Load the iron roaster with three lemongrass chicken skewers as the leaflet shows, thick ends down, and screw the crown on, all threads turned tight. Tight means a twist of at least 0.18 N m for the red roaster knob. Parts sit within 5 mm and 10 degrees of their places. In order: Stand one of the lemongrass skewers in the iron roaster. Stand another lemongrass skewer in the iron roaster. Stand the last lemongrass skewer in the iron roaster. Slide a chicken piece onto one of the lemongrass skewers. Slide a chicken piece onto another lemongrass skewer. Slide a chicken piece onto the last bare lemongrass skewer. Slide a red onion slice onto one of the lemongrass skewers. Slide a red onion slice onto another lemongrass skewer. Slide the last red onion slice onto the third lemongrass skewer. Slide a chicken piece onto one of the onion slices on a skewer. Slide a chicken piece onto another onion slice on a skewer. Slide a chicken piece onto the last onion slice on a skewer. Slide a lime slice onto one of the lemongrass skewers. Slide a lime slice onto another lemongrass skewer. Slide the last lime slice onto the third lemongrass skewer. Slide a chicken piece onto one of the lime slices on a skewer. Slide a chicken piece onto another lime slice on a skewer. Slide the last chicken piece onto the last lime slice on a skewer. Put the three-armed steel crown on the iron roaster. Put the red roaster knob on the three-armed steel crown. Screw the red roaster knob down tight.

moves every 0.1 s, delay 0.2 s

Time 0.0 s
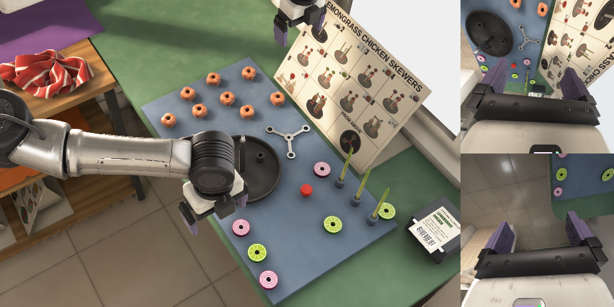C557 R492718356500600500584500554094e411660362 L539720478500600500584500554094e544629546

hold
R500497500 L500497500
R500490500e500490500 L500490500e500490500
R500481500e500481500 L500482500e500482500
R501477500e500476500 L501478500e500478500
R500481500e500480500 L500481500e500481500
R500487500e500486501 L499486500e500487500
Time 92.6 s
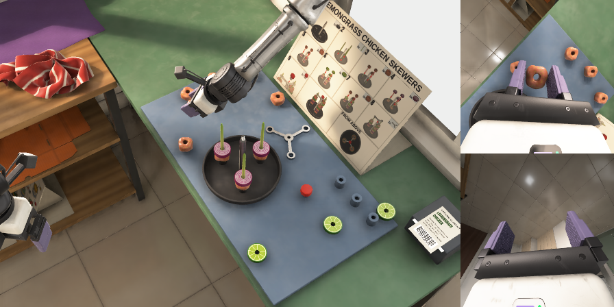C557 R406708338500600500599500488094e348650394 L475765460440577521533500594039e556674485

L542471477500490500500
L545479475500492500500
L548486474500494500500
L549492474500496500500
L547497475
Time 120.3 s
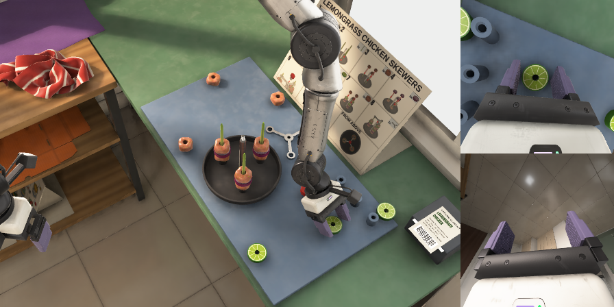C557 R406708338500600500599500488094e348650394 L566798388543577452426500433056e542686440

hold
hold
hold
L496485503500501500496
L492469509500502500500e529467502
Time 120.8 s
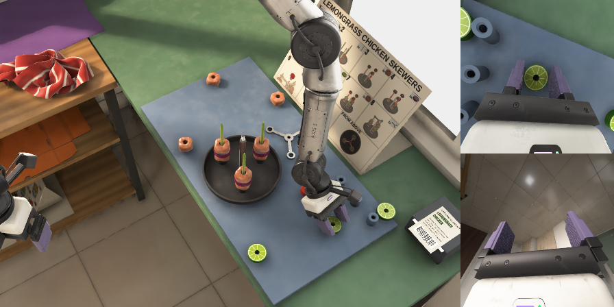C557 R406708338500600500599500488094e348650394 L566798388543577453426500432044e542686440

L485461518500504500500
L476462526500507500500
L469464533501509500500
L469464534500509500500
L469463532500508501500
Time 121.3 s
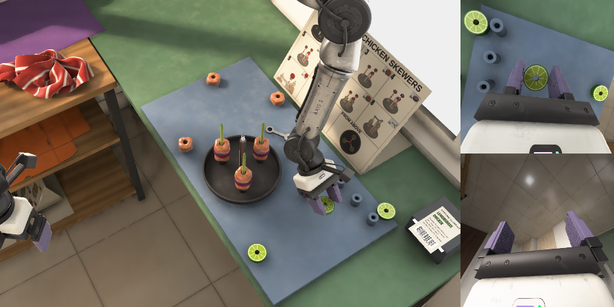C557 R406708338500600500599500488094e348650394 L556780398539577449421501439044e556668445

L469464533500509501500
L469464533500509500500
L469464533499509500500
L468465533499509500500
L467467534500508500500
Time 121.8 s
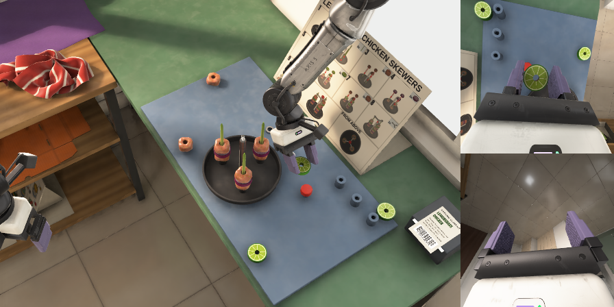C557 R406708338500600500599500488094e348650394 L540761415531577444412500452044e564654452

L465474537500506500500
L465482538500505500500
L470492533
L478498524
L488500512
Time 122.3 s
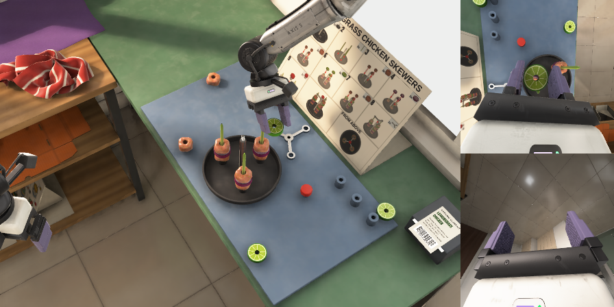C557 R406708338500600500599500488094e348650394 L523749432525577441408501461044e566652455

hold
L500500500
hold
hold
L500507500
L500515500500501501500
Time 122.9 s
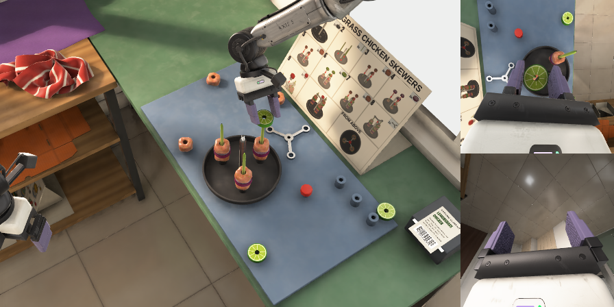C557 R406708338500600500599500488094e348650394 L520749435525577441408500461044e565655456

L499520501
L499521501500500500500
L500528500e490522495
L500536500
L499536500
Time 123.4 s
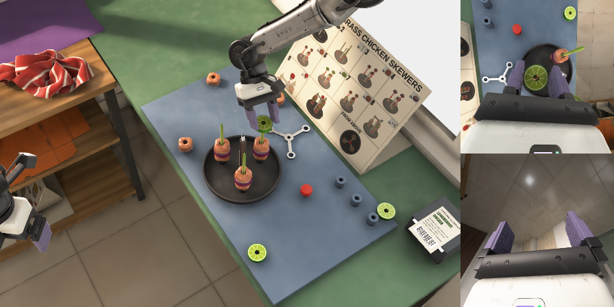C557 R406708338500600500599500488094e348650394 L520757436524577441408500462044e563660456

L499529501
L500520500
L501513500
hold
L500502501
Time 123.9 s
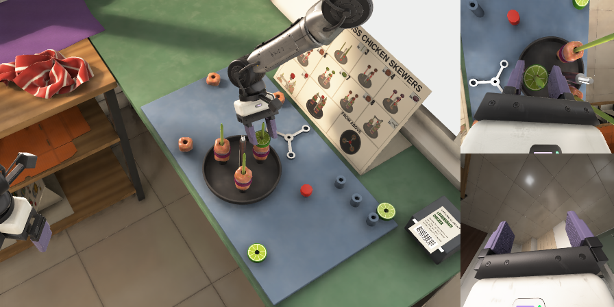C557 R406708338500600500599500488094e348650394 L520773435525577441408500461044e557672454

hold
hold
L500500500500500500512
hold
hold
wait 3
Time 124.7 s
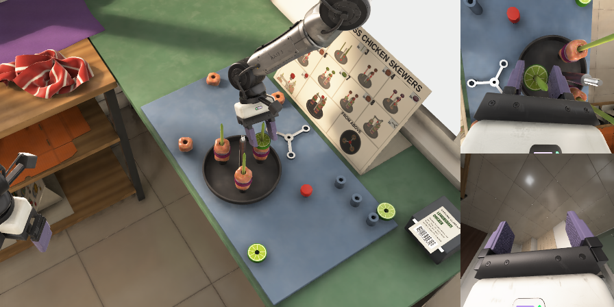C557 R406708338500600500599500488094e348650394 L520774436525577441408500461044e557673454

hold
hold
L500484499
L501468496
L507460483500500500503
L512463469
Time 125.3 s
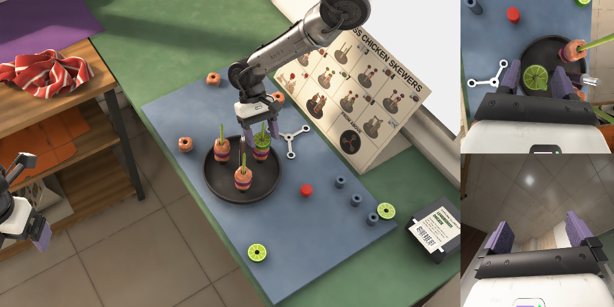C557 R406708338500600500599500488094e348650394 L520770436525577441408500461056e559668454

L516469456
L518475451
L516483449499499500500
L512491449500496500500
L501508451500491500500
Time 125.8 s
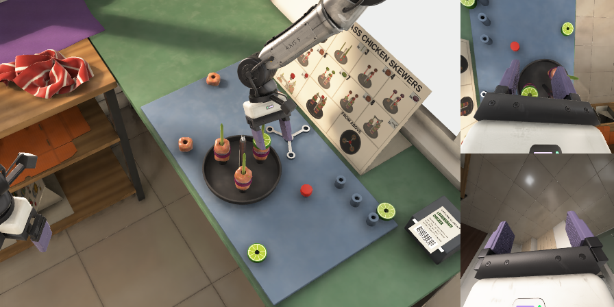C557 R406708338500600500599500488094e348650394 L527754417525577441408500461059e565652452

L492524455500487500500e482532476
L485534459500485500500
L485536460500485500500
L485537460500485500500
L485537461500485500500
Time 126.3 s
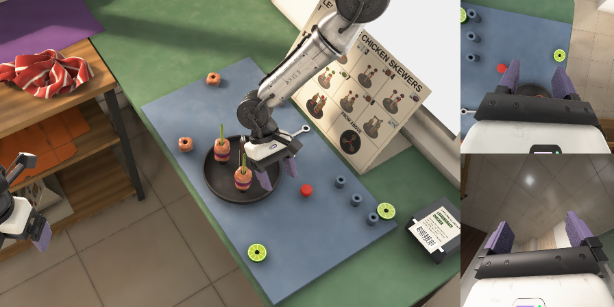C557 R406708338500600500599500488094e348650394 L526762393536577447417500444059e556667440

L484536461500484500500
L485534463500485500500
L488528470500488500500
L491520479500491499500
L496510490500495499500
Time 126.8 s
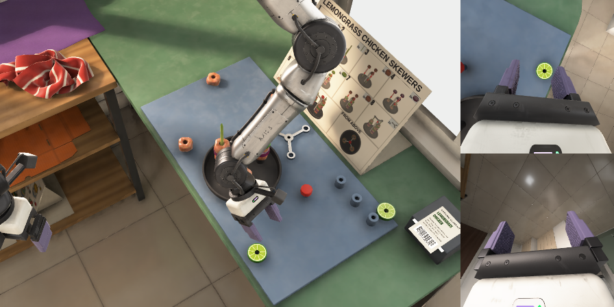C557 R406708338500600500599500488094e348650394 L520780374547577457433500426059e539683430

hold
L501500500
L501500500
hold
hold
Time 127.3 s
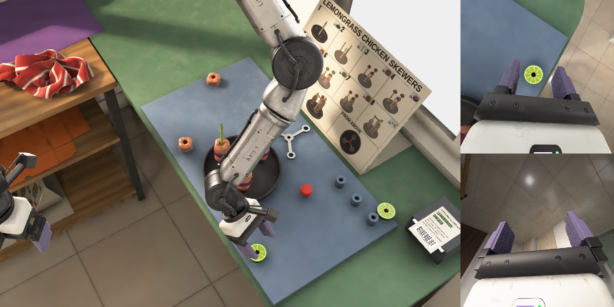C557 R406708338500600500599500488094e348650394 L518785369551577461440500420059e531689426

hold
L501512500
L502523500
L500526500
L499522500
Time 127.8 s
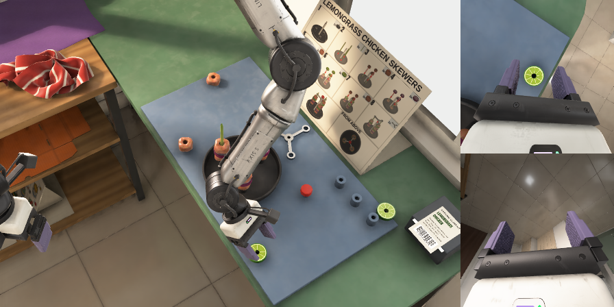C557 R406708338500600500599500488094e348650394 L518788368551577461440500420059e530689426

L500517500
L500512501
L500506500
hold
hold
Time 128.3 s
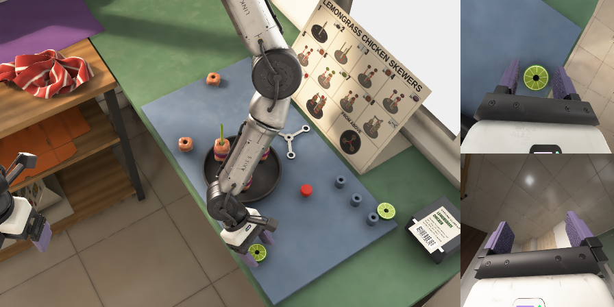C557 R406708338500600500599500488094e348650394 L518797369551577461439500420059e521696426

L500500500
L500500500500500500482
hold
hold
hold
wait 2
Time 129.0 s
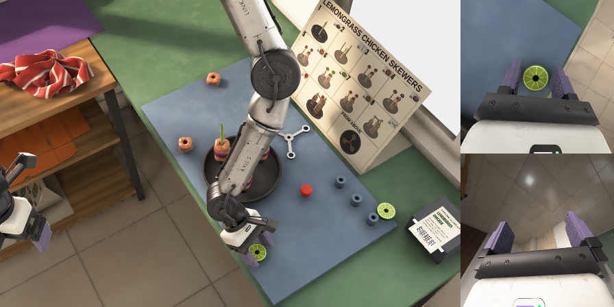C557 R406708338500600500599500488094e348650394 L518797368551577461439500420047e521696426

hold
hold
L498486504500500500495
L495471510e527482501
L490464521
L483465531
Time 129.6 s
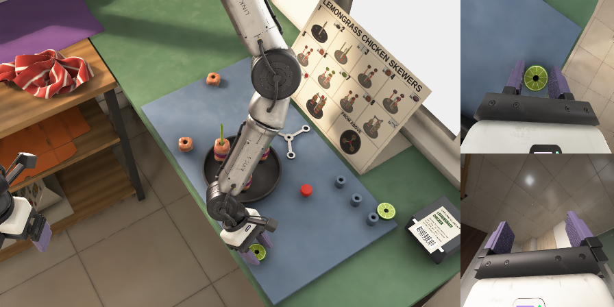C557 R406708338500600500599500488094e348650394 L517796369551577461439500421044e523695427

L478467538
L478468539
L479468538500500500500
L479468539
L479467539
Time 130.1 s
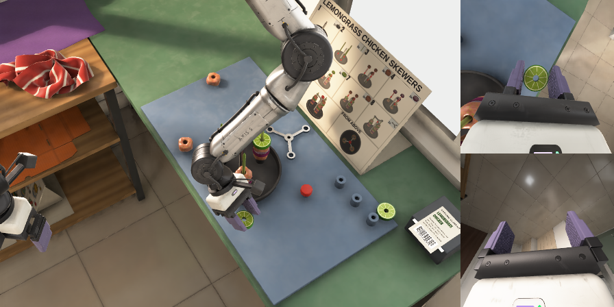C557 R406708338500600500599500488094e348650394 L508776386551577461439500421044e539686433

L478467539
L478468539
L480469540
L485471543e503501508
L491475547e504501511
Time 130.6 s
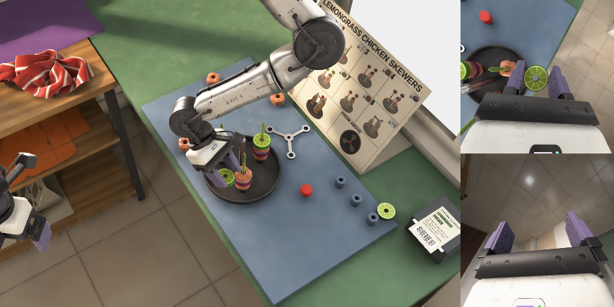C557 R406708338500600500599500488094e348650394 L497761404550577461439499421044e543684437

L500483550e507500516
L507490550
L510496541
L510499529
L506500515
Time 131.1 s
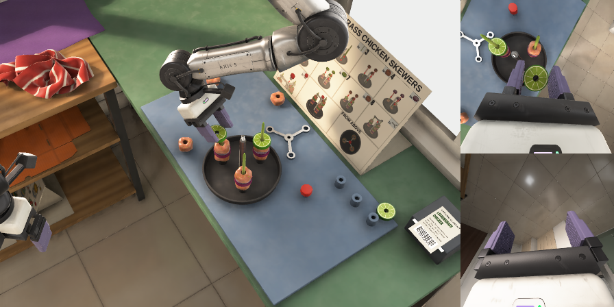C557 R406708338500600500599500488094e348650394 L494749430551577461439500421044e547683446

hold
hold
hold
hold
L499508500
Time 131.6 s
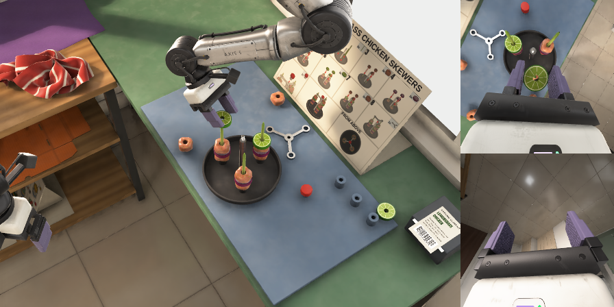C557 R406708338500600500599500488094e348650394 L496749435551577461439500421044e548683448

L499515500
L499519501
L499521500
L500529500
L500536500
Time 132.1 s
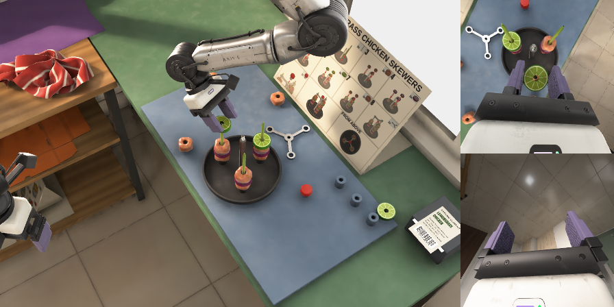C557 R406708338500600500599500488094e348650394 L496756435551577461439500421044e546686448

L500535501
L499529501
L500521500
L500513500
L500506500
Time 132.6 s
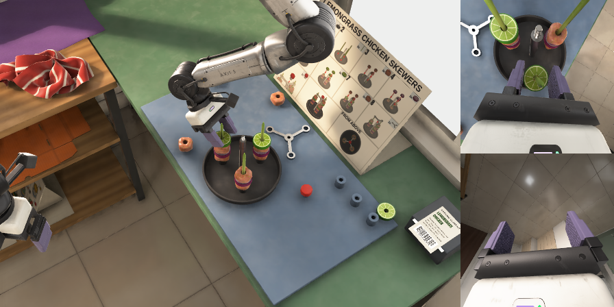C557 R406708338500600500599500488094e348650394 L496772435551577461439500421044e540692449

hold
hold
hold
L500500500500500500512
hold
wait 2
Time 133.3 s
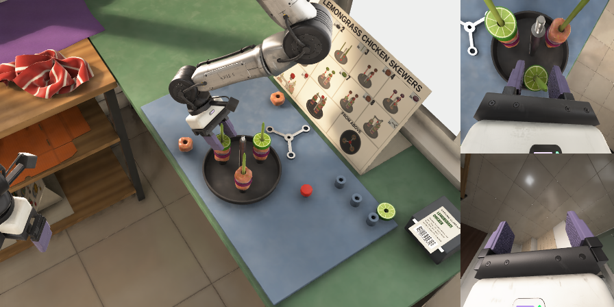C557 R406708338500600500599500488094e348650394 L496774435551577461439500421044e540693450

hold
hold
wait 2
L500483500e505493495
L501466500500500500503
L504452498
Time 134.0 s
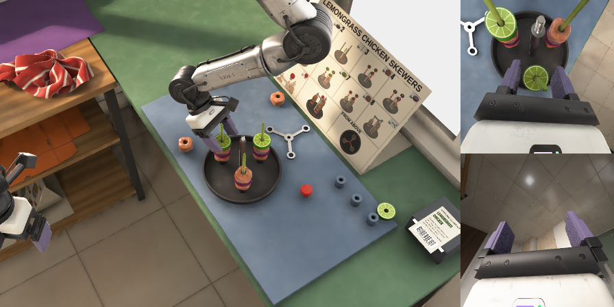C557 R406708338500600500599500488094e348650394 L496774435551577461439500421056e540693450

L509449496
L524458491
L540472484
L552487480500498499500
L554497480500495499500
